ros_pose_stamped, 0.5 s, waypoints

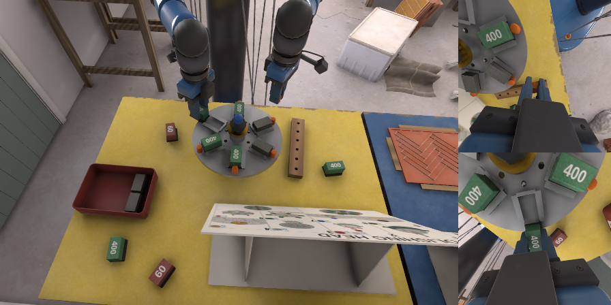R 360 -180 100, 0 0 -100, 69 -72 0, 26. L 373 41 128, 0 0 -100, -70 72 0, 14. Base. Camera 866 -205 645, -54 12 -84, 20 98 1
right_pose: {position: {x: 0.3596, y: -0.1796, z: 0.1005}, orientation: {x: 0.928, y: 0.373, z: -0.001, w: 0.002}}
right_gripper: {position: 0.0262}
left_pose: {position: {x: 0.3732, y: 0.0414, z: 0.1277}, orientation: {x: 0.376, y: -0.927, z: 0.000, w: 0.000}}
left_gripper: {position: 0.0137}
base: {forward: 0.0000, left: 0.0000, turn_left: 0.000}

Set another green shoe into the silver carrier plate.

right_pose: {position: {x: 0.3964, y: -0.1448, z: 0.0990}, orientation: {x: 0.928, y: 0.373, z: 0.000, w: 0.002}}
right_gripper: {position: 0.0011}
left_pose: {position: {x: 0.3735, y: 0.0414, z: 0.1276}, orientation: {x: 0.376, y: -0.927, z: -0.001, w: 0.000}}
left_gripper: {position: 0.0000}
base: {forward: 0.0001, left: 0.0001, turn_left: 0.000}
